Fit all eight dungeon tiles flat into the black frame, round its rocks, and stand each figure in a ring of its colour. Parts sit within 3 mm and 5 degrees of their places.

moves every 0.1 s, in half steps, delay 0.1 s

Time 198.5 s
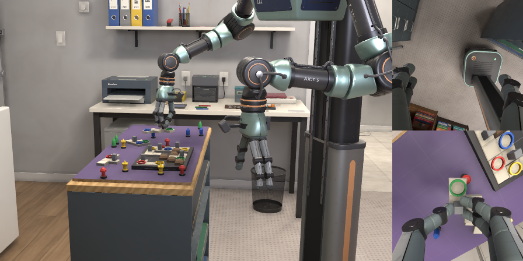C513 R469594706494600492451490414008t500487645i512512646m488513647e541500733 L533586521500600500470500595126t500575645i512426647m488426647e611529535

R498496374498394501500
R501498377498396501500
R504500377498396501500
R504498374498392501500
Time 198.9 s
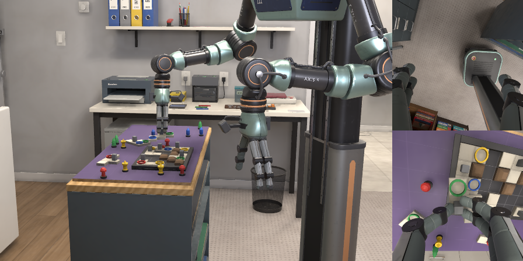C513 R469594680500599489523489403008t500487645i512511646m488513647e542519716 L533586521500600500470500595126t500575645i512426647m488426647e611529535

R505498376498394501500
R507498374498394501500
R509498374500394500500
R511498379500398500500
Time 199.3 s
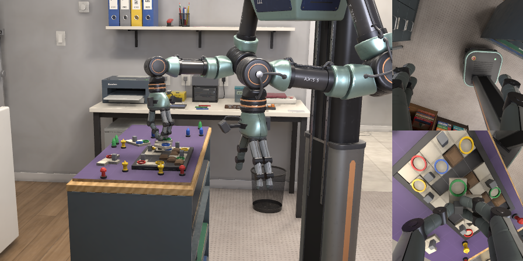C513 R469594654507599491583489445008t500487645i512511646m488513647e541533688 L533586521500600500470500595126t500575645i512426647m488426647e611529535

R512508402498416501500
R509520425498436501500
R507532462498464501500
R504538489500486500500
